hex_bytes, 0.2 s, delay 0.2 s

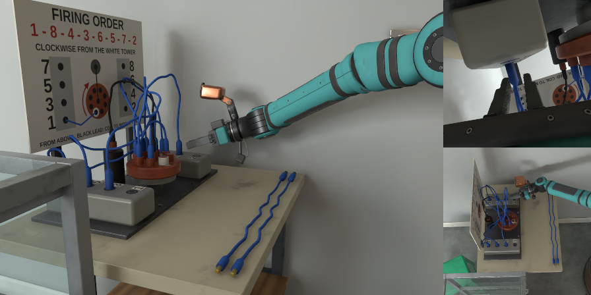R -88 236 1073, -94 32 15, -18 -7 -98, 22. Camera 1142, 0 22 97, 100 0 0

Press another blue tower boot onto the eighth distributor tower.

88199872A801907975D1D
